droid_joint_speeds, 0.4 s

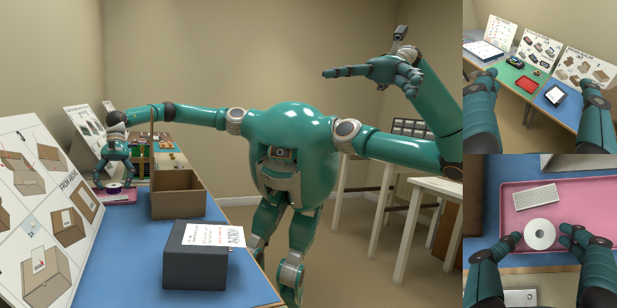R joints 85 89 -59 84 -65 59 -132, 613 -368 30, 32 41 -85, 79 -61 0, 61, tips 0 -40 146, 12 39 147, -12 39 147. L joints 65 80 23 126 -112 85 -45, 529 316 384, 94 -19 -29, -15 -98 16, 126, tips 0 75 145, 12 -74 147, -12 -74 147. Torso joints 352. Base. Camera 1068 376 325, -82 -53 -20, -55 83 7

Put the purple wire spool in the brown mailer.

[-0.01, -0.01, 0.00, -0.01, 0.00, -0.01, -0.01, 0.56, 0.000, 0.010, 0.000, 0.000, -0.010, 0.000, 0.000, -0.010, -0.001, 0.00, 0.00, 0.00, 0.00, 0.00, 0.00, 0.00, 0.00, 0.000, 0.000, 0.000, 0.000, 0.000, 0.000, 0.000, 0.000, 0.000, 0.000, 0.000, 0.000, 0.000]
